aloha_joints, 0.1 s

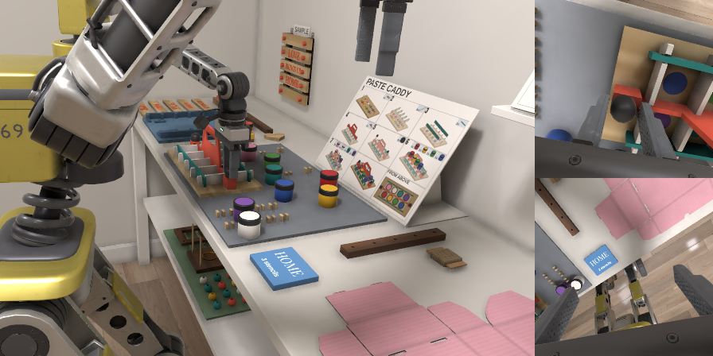R joints 147 33 -122 83 -46 102 -129, 420 -200 407, 0 0 -100, -19 -98 0, 110. L joints 104 75 -119 132 -98 76 -113, 313 284 65, 0 0 -100, -19 98 0, 34. Torso joints 378. Base. Camera 131 -798 487, 23 90 -37, 97 -23 6
[1.813, 1.313, -2.076, 2.296, -1.706, 1.327, -1.964, 0.31, 2.571, 0.579, -2.121, 1.440, -0.795, 1.773, -2.243, 1.00, 0.378, 0.000, 0.000, 0.000]

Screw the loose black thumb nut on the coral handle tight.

[1.784, 1.315, -2.040, 2.295, -1.706, 1.337, -1.490, 0.31, 2.572, 0.579, -2.120, 1.438, -0.794, 1.775, -2.244, 1.00, 0.378, 0.000, 0.000, 0.000]
